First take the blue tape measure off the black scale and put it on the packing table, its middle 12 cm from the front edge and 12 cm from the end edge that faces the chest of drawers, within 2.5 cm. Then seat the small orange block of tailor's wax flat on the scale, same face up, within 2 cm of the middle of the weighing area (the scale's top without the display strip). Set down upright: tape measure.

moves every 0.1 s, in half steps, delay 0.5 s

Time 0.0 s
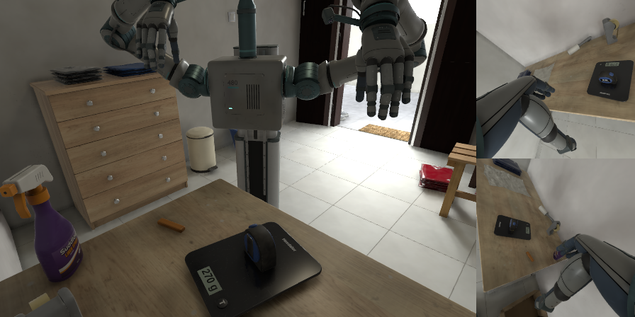C525 R452513434500600499486499401093t515490622i521603619m504605623r487605619l472601598e394498512 L553530381499600500515501599093t515510622i521397619m504395623r487394619l472398598e611518464

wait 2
Li501500500r500508502l500502501
Li502500500m501500500r500536501l501519507
Li502500500m502500500r501558485l504543503
Lr503560464l508560482
Lr504538462l509548467
Lr503515473l506525471
Lr501504488l503506487
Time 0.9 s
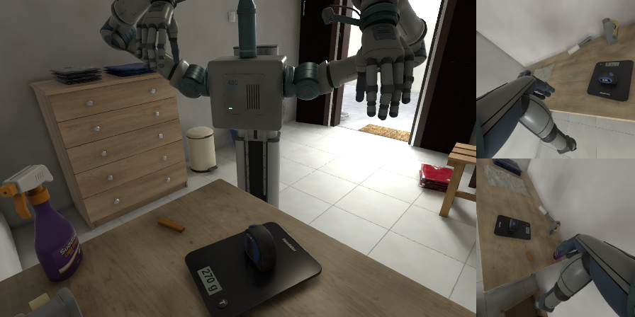C525 R452513434500600499486499401093t515490622i521603619m504605623r487605619l472601598e394498512 L553530381499600500515501599093t515510622i522397619m504395623r487400621l472400599e611518464

Lt500499500i500501500m500501500r500501495l502502494
L485508493500506500500t500488500i500511503m500512500r500501497l501501497
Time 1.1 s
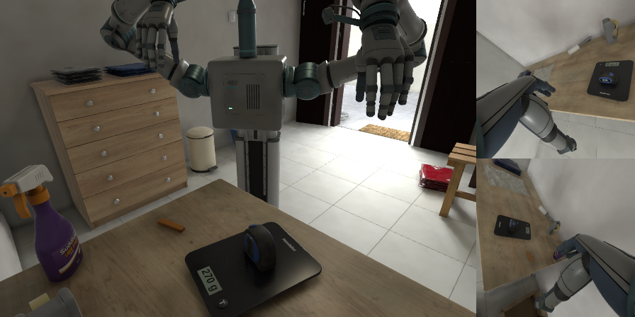C525 R452513434500600499486499401093t515490622i521603619m504605623r487605619l472601598e394498512 L553530381499600500515501599093t515510622i523397619m506395623r489453607l475442602e611518464

L464520483500512500500
L444530473500520500500t500489500m500511500
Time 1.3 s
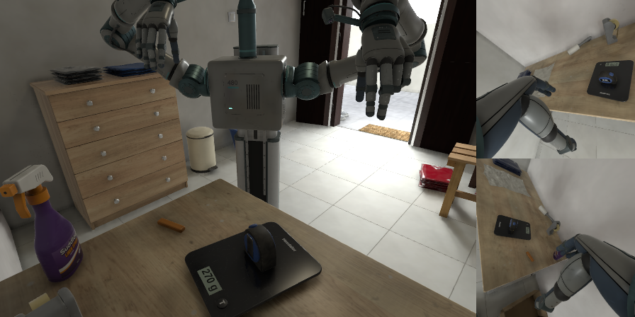C525 R452513434500600499486499401093t515490622i521603619m504605623r487605619l472601598e394498512 L553530381499600500515501599093t515510622i523397619m506395623r491467587l480464581e611518464

L432536466500530500500t500488500i500512502m500512500
L427538466500536500500t500494500i500509501m500501500r500500499
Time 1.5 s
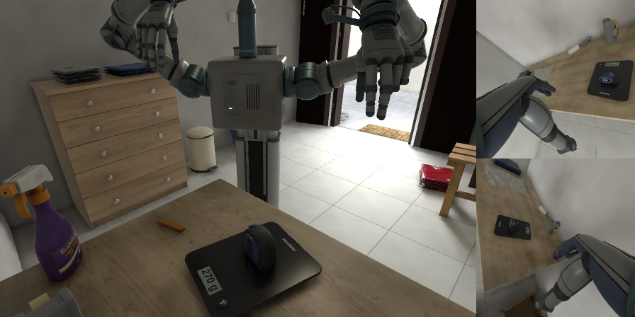C525 R452513434500600499486499401093t515490622i521603619m504605623r487605619l472601598e394498512 L553530381499600500515501599093t515510622i523397619m506395623r491468580l481467573e611518464

L429536467500536500500t501485500i500514501m500506500r500501497l501500497
L432534469499536502500t500500499i500503500m500505500r500500499l501500500
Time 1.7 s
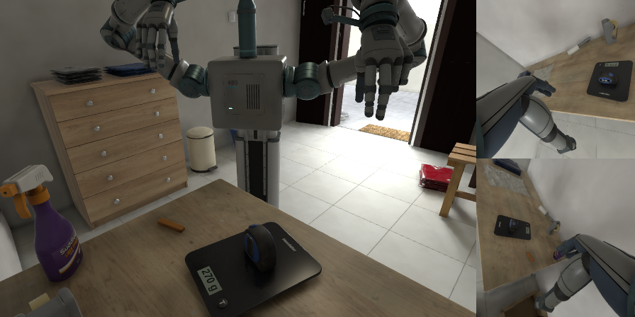C525 R452513434500600499486499401093t515490622i521603619m504605623r487605619l472601598e394498512 L551531380499600500518501598086t515503622i523403621m506402623r491469579l481468571e610517462

L439532470499536502500t500501500m500505500
L439536470499538502500t499503500m500503500e463512457
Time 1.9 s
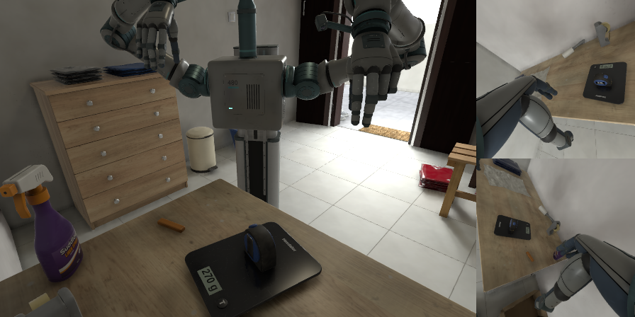C525 R452513434500600499486499401093t515490622i521603619m504605623r487605619l472601598e394498512 L544535376500600500526500596074t515497622i523408622m506408623r491469579l481468571e607515459

L439536470499538502500t500499500e460516455
L437542469500536500500t500493499i500503500m500505499l501500500
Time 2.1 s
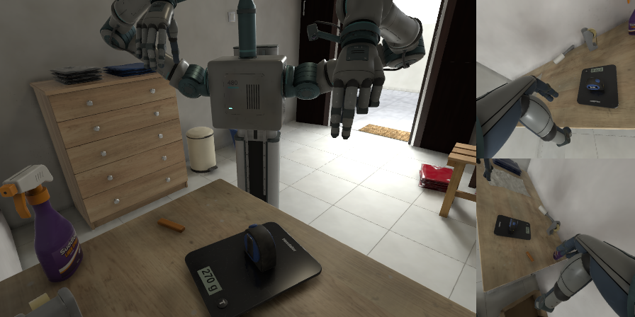C525 R452513434500600499486499401093t515490622i521603619m504605623r487605619l472601598e394498512 L536539373500600500540500592063t515491622i523416623m506411623r491469578l481468571e603514454

L434544470500536500500t501480497i499510500m500511498r500501496l501500497
L436552471499536502500t500501500i500499500m500499500r500499500l500499500
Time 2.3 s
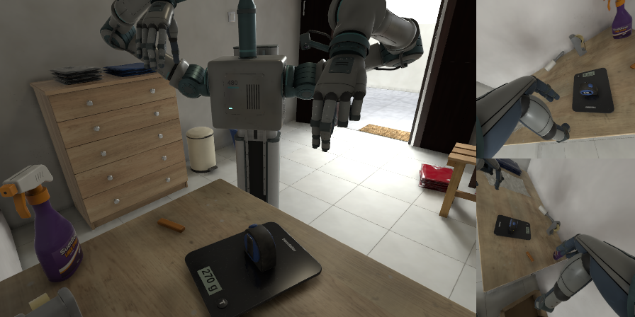C525 R452513434500600499486499401093t515490622i521603619m504605623r487605619l472601598e394498512 L527544368500600500555500584057t515489622i523418623m506416623r491469578l482468570e599514450

L439558470499534502500t500506501r500500501
L449564476500526500500
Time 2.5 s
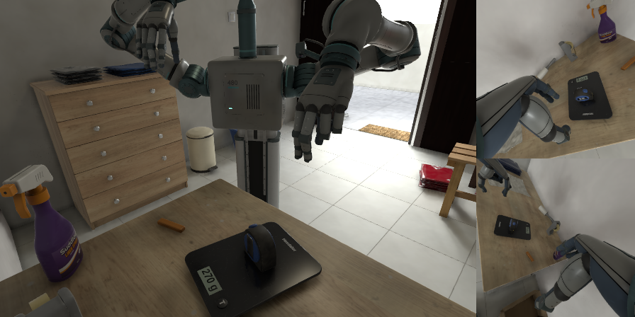C525 R452513434500600499486499401093t515490622i521603619m504605623r487605619l472601598e394498512 L522547366500600500563500577057t515490622i523417623m506417623r491469578l482468570e594516445

L467562485500516500500
L484546492497508501500
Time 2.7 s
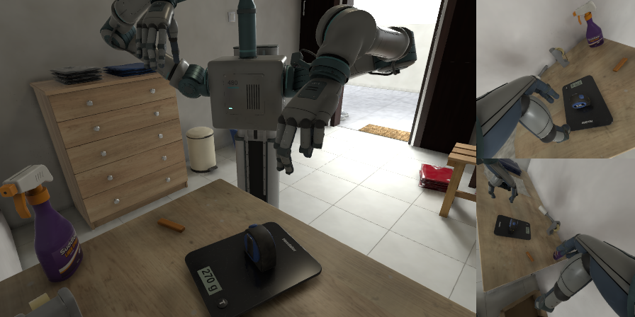C525 R452513434500600499486499401093t515490622i521603619m504605623r487605619l472601598e394498512 L515551362500600500573499568051t515485622i523419623m506420623r491469578l482468570e588517440

hold
L500502500
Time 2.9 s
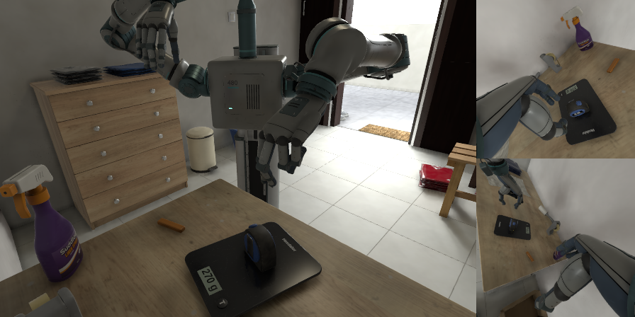C525 R452513434500600499486499401093t515490622i521603619m504605623r487605619l472601598e394498512 L506559358500600500584500554049t515484622i523419623m506420623r491469577l481468570e582520435

L499500502500500500500
hold
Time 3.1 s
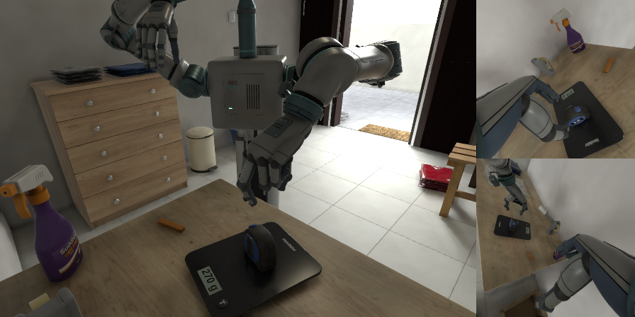C525 R452513433500600499486499401093t515490622i521603619m504605623r487605619l472601598e394498512 L503564357501600501587499550054t515487622i523417623m506418623r491469578l481467570e578523433

L500500500
L501502498e501510498
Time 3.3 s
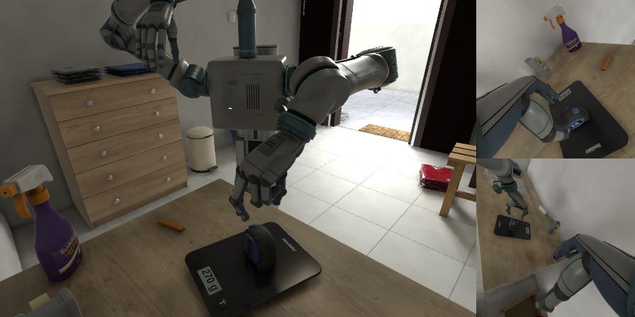C525 R452513433500600499486499401093t515490622i521603619m504605623r487605619l472601598e394498512 L501568356500600500588500548055t515488622i523417623m506417623r491469578l481467570e578524432

L500516496
L500534496
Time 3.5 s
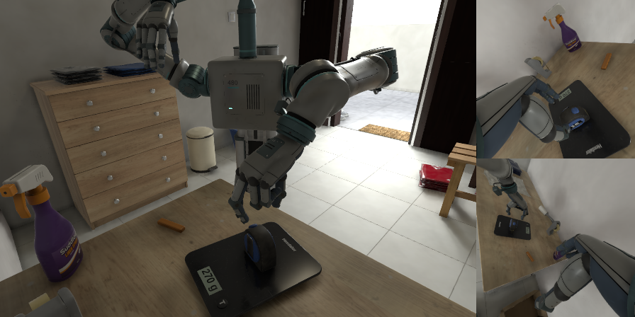C525 R452513434500600499486499401093t515490622i521603619m504605623r487605619l472601598e394498512 L501568356500600500588500548055t515488622i523417623m506417623r491469578l481467570e578524432

L499544497
L501548498
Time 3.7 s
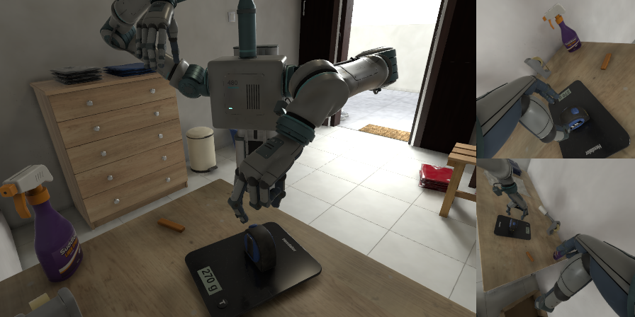C525 R452513434500600499486499401093t515490622i521603619m504605623r487605619l472601598e394498512 L501569356500600500588500548055t515488622i523417623m506417623r491469578l481467570e578524432

L500546500
L500544500
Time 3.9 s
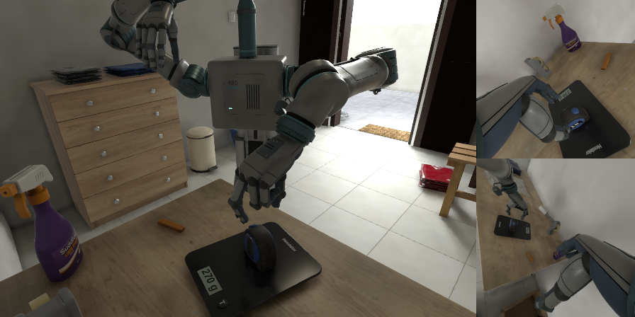C525 R452513434500600499486499401093t515490622i521603619m504605623r487605619l472601598e394498512 L501569356500600500588500548055t515488622i523417623m506417623r491469578l481467570e578526432

L500536500
L500528500
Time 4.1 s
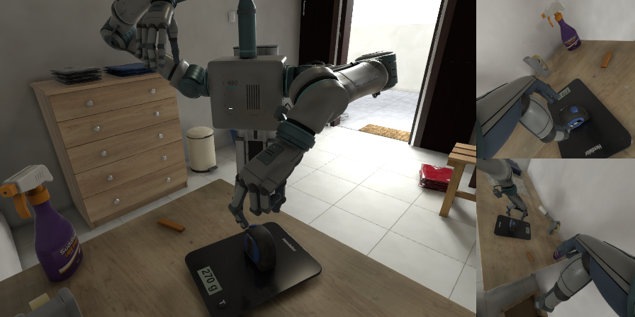C525 R452513434500600499486499401093t515490622i521603619m504605623r487605619l472601598e394498512 L501573355500600500588500548055t515488622i523417623m506417623r491469578l481467570e578527432

L500514500
hold
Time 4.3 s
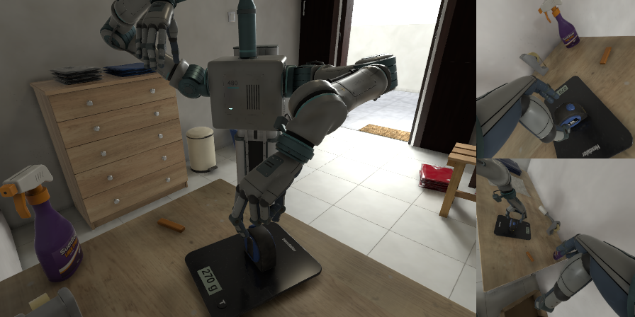C525 R452513434500600499486499401093t515490622i521603619m504605623r487605619l472601598e394498512 L501579355500600500588500548055t515488622i523417623m506417623r491469578l481467570e578529431

hold
Lt500492500i500506500m500507500
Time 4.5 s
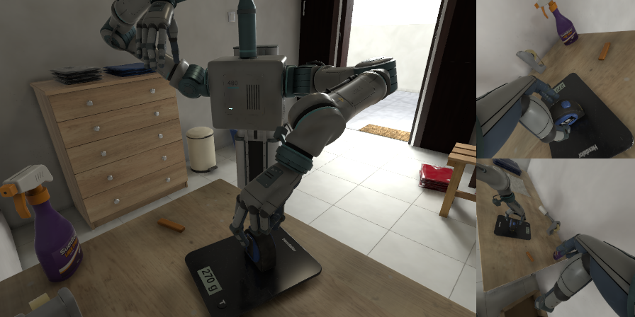C525 R452513434500600499486499401093t515490622i521603619m504605623r487605619l472601598e394498512 L501584355500600500588500548055t515488622i523417623m506417623r491469578l481467570e578530431

Lt500487500i500510500m500512500
Li500510500m500512500
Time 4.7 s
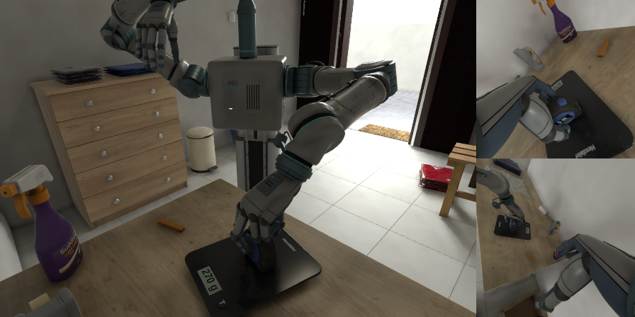C525 R452513434500600499486499401093t515490622i521603619m504605623r487605619l472601598e394498512 L501586355500600500588500548055t515488622i523417623m506417623r491469578l481467570e578531431

Li500512500m500512500
Li500507500m500505500
Lt500505500i500506500m500501500
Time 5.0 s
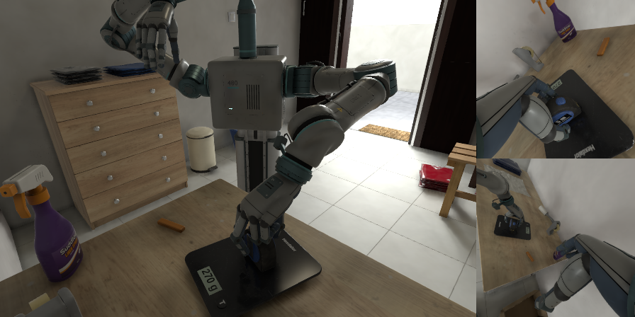C525 R452513434500600499486499401093t515490622i521603619m504605623r487605619l472601598e394498512 L501586355500600500588500548055t515487622i523417623m506418623r491469578l481467570e578531431

Lt501490496i499510498m500509497r500500497l501501499
Lt502475490i498516496m500517493r500501496l501501497
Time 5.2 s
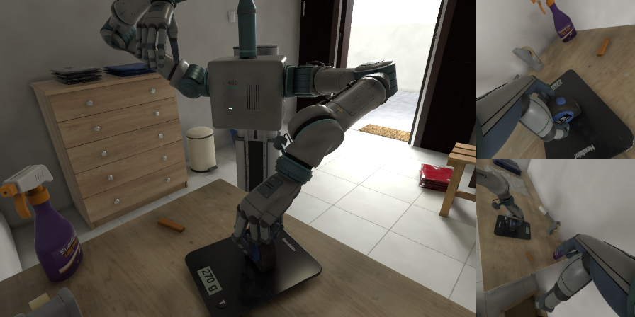C525 R452513434500600499486499401093t515490622i521603619m504605623r487605619l472601598e394498512 L501586355500600500588500548038t515479622i523424623m506426623r491469578l481467570e578531431

L499496502t504467486i498520494m499520492r500501496l502501496
L496482507r500501496l502500496
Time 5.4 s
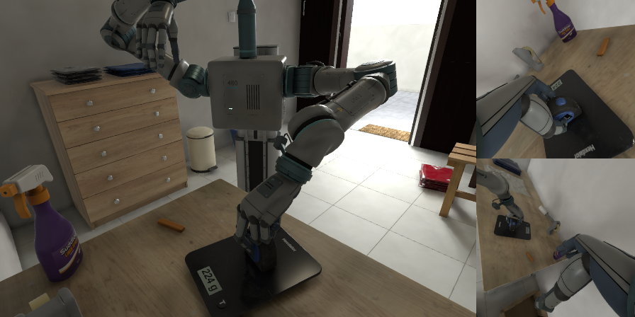C525 R452513434500600499486499401093t515490622i521603619m504605623r487605619l472601598e394498512 L501586355500600500588500548030t515476623i523431623m506431623r491469578l481467570e578531431

L491468515t504465485i497521494m499520492r500501496l502500496
L478466536500496500500r500501496l501501496e512484507
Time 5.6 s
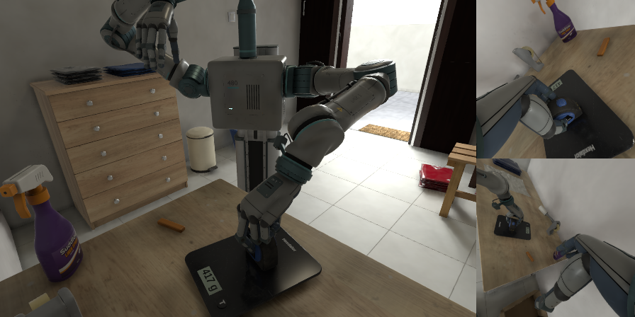C525 R452513434500600499486499401093t515490622i521603619m504605623r487605619l472601598e394498512 L501586355500600500588500548031t515478622i524433623m506432623r491469578l482467570e578531431

L468474558500490500500t503467486i497520494m500518492r500501496l501501496e520474514
L457484572500486500500t502471489i498518495m500516493r500501496l500501496e517464518
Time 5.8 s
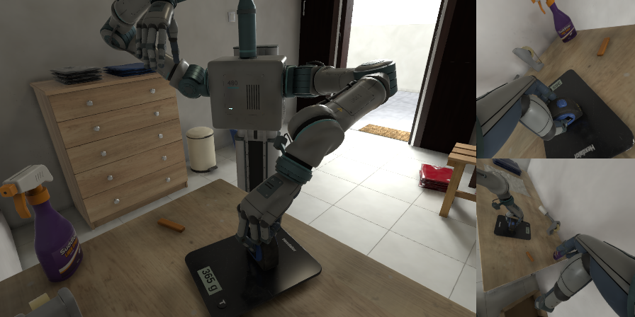C525 R452513434500600499486499401093t515490622i521603619m504605623r487605619l472601598e394498512 L501586355500600500588500548026t515477622i523435623m506435622r492469576l482468568e578531431

L453494579500484500500t501476492i499515496m500513495r500501496l501500496e510462515
L449498584500482500500t501480494i499512497m500511496r500501496e502462513
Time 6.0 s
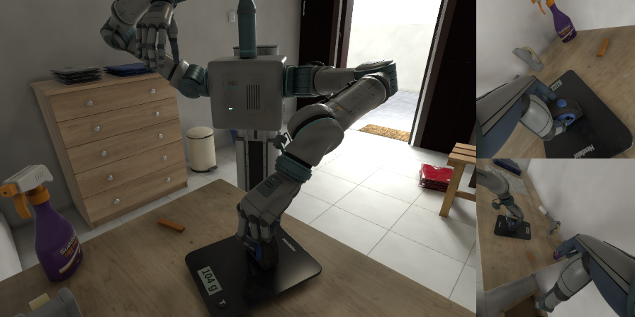C525 R452514433500600499486499401093t515490622i521603619m504605623r487605619l472601598e394498512 L501584356500600500588500548026t516477622i524436623m505436623r492470574l483468565e579529431

L450498587500480500500t500483495i499510498m500509497r500500496l500500498
L451498585502480501500t501485496i498508498m500508497r500500496
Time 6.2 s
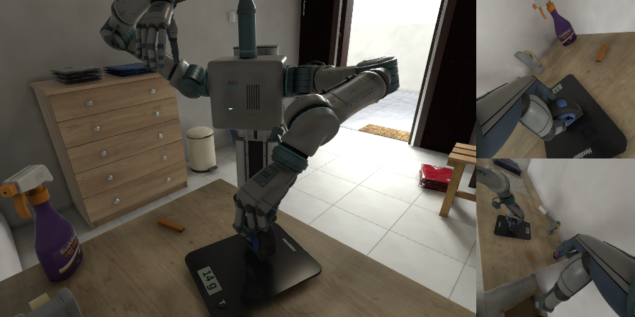C525 R452513433500600499486499401093t515490622i521603619m504605623r487605619l472601598e394498512 L497580363500600500586500551026t516477622i523436623m505436623r492471571l483469562e581527433

L451500581502480501500t501486496i498508498
L456510574501484498500i499507498m500507497r500500497
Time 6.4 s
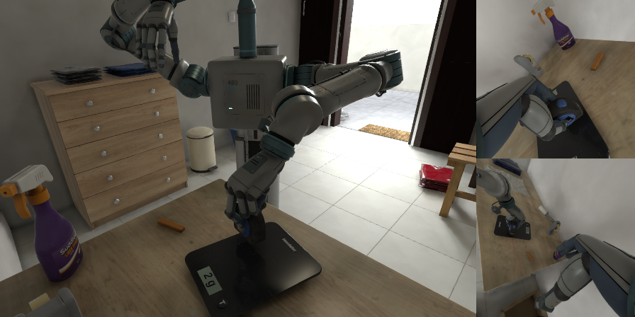C525 R452513434500600499486499401093t515490622i521603619m504605623r487605619l472601598e394498512 L493580369500600500584500555026t516477622i524436623m506436623r492471569l483470560e582523435

L463520562501488498500t502481495i499508498m500508497e468476499
L475530541502492501500t502477493i499510498m499510496r500499498
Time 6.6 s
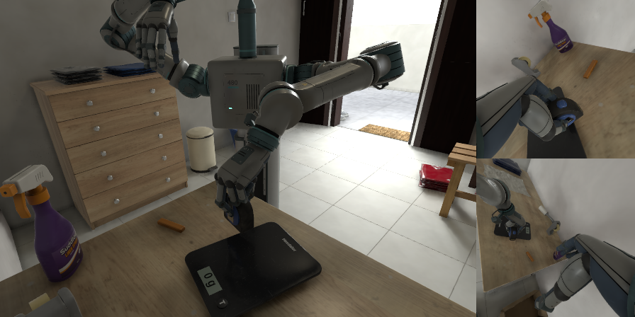C525 R452513433500600499486499401093t515490622i521603619m504605623r487605619l472601598e394498512 L487580379500600499580500560027t515478622i524437623m506436623r492472567l484469558e581518436

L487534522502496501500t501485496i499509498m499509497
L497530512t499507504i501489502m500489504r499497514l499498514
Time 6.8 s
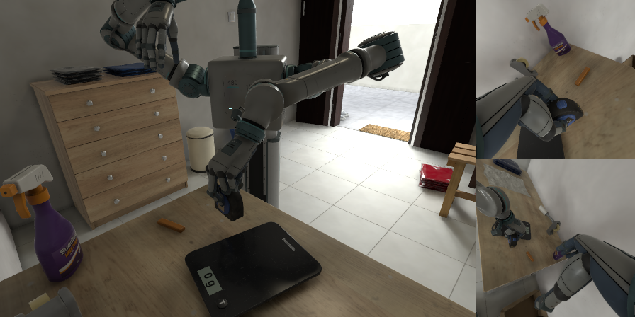C525 R452513434500600499486499401093t515490622i521603619m504605623r487605619l472601598e394498512 L482580388500600500575501566027t515479622i524437623m506436623r492472566l483469557e578512437

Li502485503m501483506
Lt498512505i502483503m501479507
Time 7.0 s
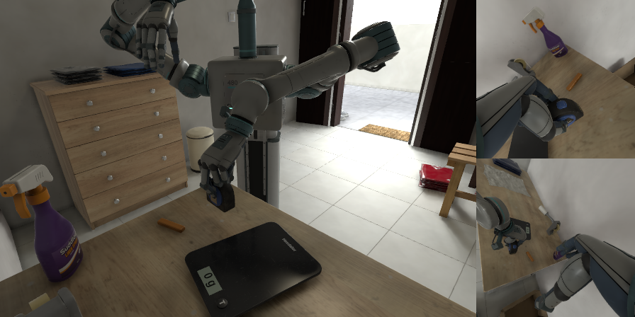C525 R452513434500600499486499401093t515490622i521603619m504605623r487605619l472601598e394498512 L476582397501600500570500571014t516471620i523442622m506441622r492472565l483470557e574509437

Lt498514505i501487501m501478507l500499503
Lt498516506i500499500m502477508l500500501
